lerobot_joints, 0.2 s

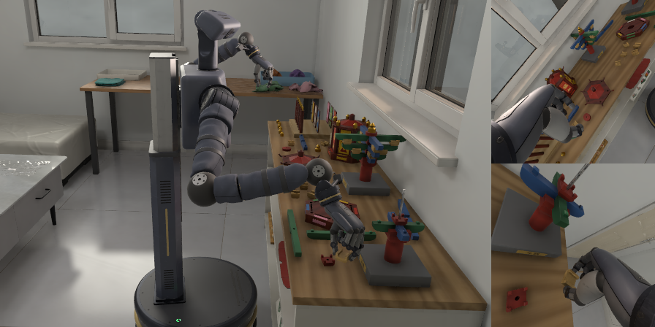R joints -28 56 43 102 35 -78 27, 352 -674 87, -14 -14 -98, 72 -69 0, 15, tips 15 25 124, 15 67 125, 7 44 69, -10 40 61, -21 40 55. L joints 101 104 -66 121 115 -84 -11, 339 399 331, 0 0 -100, -83 56 0, 21, tips 15 -22 124, 15 -72 125, 7 -44 74, -10 -40 66, -22 -39 59. Torso joints 618. Base. Camera -75 -1596 694, 16 92 -35, 99 -16 3
{"right_j1.pos": -28.3, "right_j2.pos": 56.0, "right_j3.pos": 43.5, "right_j4.pos": 102.4, "right_j5.pos": 35.1, "right_j6.pos": -78.0, "right_j7.pos": 27.3, "right_grip.pos": 16, "right_thumb_x.pos": 15.3, "right_thumb_y.pos": 25.1, "right_thumb_z.pos": 124.0, "right_index_x.pos": 14.9, "right_index_y.pos": 67.1, "right_index_z.pos": 125.1, "right_middle_x.pos": 6.6, "right_middle_y.pos": 43.6, "right_middle_z.pos": 68.8, "right_ring_x.pos": -9.9, "right_ring_y.pos": 40.1, "right_ring_z.pos": 61.0, "right_little_x.pos": -20.8, "right_little_y.pos": 39.9, "right_little_z.pos": 54.8, "left_j1.pos": 101.0, "left_j2.pos": 103.8, "left_j3.pos": -66.4, "left_j4.pos": 121.3, "left_j5.pos": 114.7, "left_j6.pos": -84.2, "left_j7.pos": -10.6, "left_grip.pos": 22, "left_thumb_x.pos": 14.9, "left_thumb_y.pos": -21.9, "left_thumb_z.pos": 124.3, "left_index_x.pos": 15.2, "left_index_y.pos": -71.8, "left_index_z.pos": 125.0, "left_middle_x.pos": 6.6, "left_middle_y.pos": -43.8, "left_middle_z.pos": 73.7, "left_ring_x.pos": -10.0, "left_ring_y.pos": -40.2, "left_ring_z.pos": 65.9, "left_little_x.pos": -21.6, "left_little_y.pos": -39.4, "left_little_z.pos": 59.3, "t1.pos": 618.2, "forward.pos": 0.0, "left.pos": 0.0, "turn_left.pos": 0.0}

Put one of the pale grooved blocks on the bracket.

{"right_j1.pos": -18.9, "right_j2.pos": 66.2, "right_j3.pos": 32.5, "right_j4.pos": 96.1, "right_j5.pos": 35.0, "right_j6.pos": -83.3, "right_j7.pos": 39.6, "right_grip.pos": 0, "right_thumb_x.pos": 16.3, "right_thumb_y.pos": 36.0, "right_thumb_z.pos": 122.0, "right_index_x.pos": 16.4, "right_index_y.pos": 57.1, "right_index_z.pos": 122.5, "right_middle_x.pos": 6.6, "right_middle_y.pos": 43.6, "right_middle_z.pos": 65.8, "right_ring_x.pos": -9.9, "right_ring_y.pos": 40.0, "right_ring_z.pos": 58.9, "right_little_x.pos": -20.9, "right_little_y.pos": 39.9, "right_little_z.pos": 52.8, "left_j1.pos": 100.9, "left_j2.pos": 103.9, "left_j3.pos": -66.5, "left_j4.pos": 121.3, "left_j5.pos": 114.7, "left_j6.pos": -84.0, "left_j7.pos": -10.7, "left_grip.pos": 21, "left_thumb_x.pos": 15.0, "left_thumb_y.pos": -21.2, "left_thumb_z.pos": 124.1, "left_index_x.pos": 15.0, "left_index_y.pos": -71.9, "left_index_z.pos": 125.3, "left_middle_x.pos": 6.6, "left_middle_y.pos": -43.5, "left_middle_z.pos": 73.4, "left_ring_x.pos": -10.0, "left_ring_y.pos": -40.2, "left_ring_z.pos": 65.8, "left_little_x.pos": -21.4, "left_little_y.pos": -39.3, "left_little_z.pos": 59.0, "t1.pos": 619.4, "forward.pos": 0.0, "left.pos": 0.0, "turn_left.pos": 0.0}
